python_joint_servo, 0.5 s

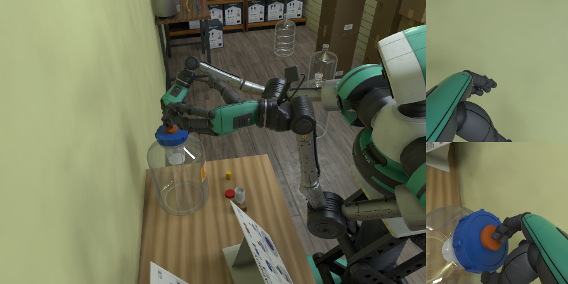R joints 71 35 -13 48 58 -88 -63, 648 -410 1079, 17 -11 -98, 64 77 3, 53, tips 15 13 124, 24 80 125, 6 81 125, -10 40 66, -21 39 59. L joints 58 -20 -9 113 -8 -76 99, 567 30 1432, 64 -75 16, -77 -63 13, 96, tips 15 12 123, 21 -106 124, 4 -106 125, -13 -107 122, -28 -104 102. Torso joints 301. Base. Camera 571 617 1763, -5 -78 -62, -99 11 -7
right.servo_j([1.246, 0.609, -0.229, 0.841, 1.012, -1.530, -1.102])
right.gripper.move(0.053)
right.move_thumb(0.015, 0.013, 0.124)
right.move_index(0.024, 0.080, 0.125)
right.move_middle(0.006, 0.081, 0.125)
right.move_ring(-0.010, 0.040, 0.066)
right.move_little(-0.021, 0.039, 0.059)
left.servo_j([1.008, -0.345, -0.152, 1.971, -0.147, -1.321, 1.725])
left.gripper.move(0.096)
left.move_thumb(0.015, 0.012, 0.123)
left.move_index(0.021, -0.106, 0.124)
left.move_middle(0.004, -0.106, 0.125)
left.move_ring(-0.013, -0.107, 0.122)
left.move_little(-0.028, -0.104, 0.102)
torso.move(0.301)
base.move(0.000, 0.000, 0.000)

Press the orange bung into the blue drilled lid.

right.servo_j([1.221, 0.604, -0.226, 0.827, 1.013, -1.503, -1.120])
right.move_index(0.024, 0.081, 0.125)
right.move_middle(0.007, 0.081, 0.125)
left.servo_j([1.010, -0.345, -0.152, 1.962, -0.148, -1.315, 1.726])
